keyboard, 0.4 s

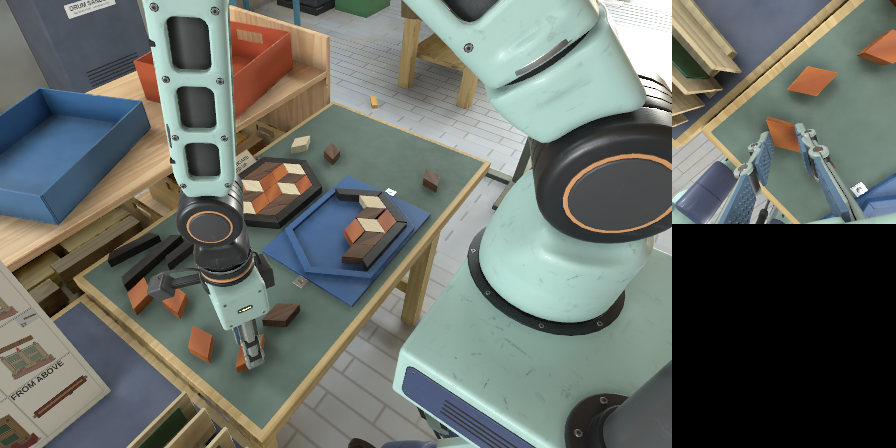R -131 592 334, 0 100 -1, -49 1 87, 33. Base. Camera 1343, 0 71 70, 100 0 0

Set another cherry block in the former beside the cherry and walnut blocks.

> d13 r34 w20 q2 x4
